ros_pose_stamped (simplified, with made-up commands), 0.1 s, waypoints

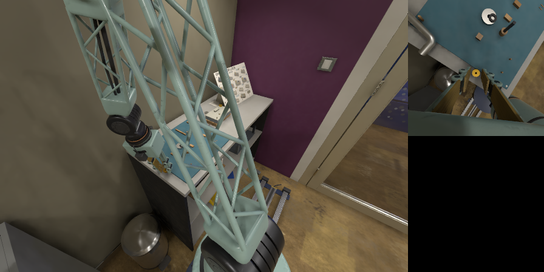R 474 -129 24, -3 -25 -97, -89 -43 14, 36. Head -53 39. Camera 31 141 618, 46 -62 -63, -80 -60 0
pose: {position: {x: 0.4740, y: -0.1287, z: 0.0236}, orientation: {x: 0.843, y: -0.523, z: 0.056, w: 0.115}}
gripper: {position: 0.0355}
head: {pan: -0.929, tilt: 0.685}

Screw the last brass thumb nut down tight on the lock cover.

pose: {position: {x: 0.4735, y: -0.1290, z: 0.0233}, orientation: {x: 0.843, y: -0.523, z: 0.056, w: 0.115}}
head: {pan: -0.918, tilt: 0.674}
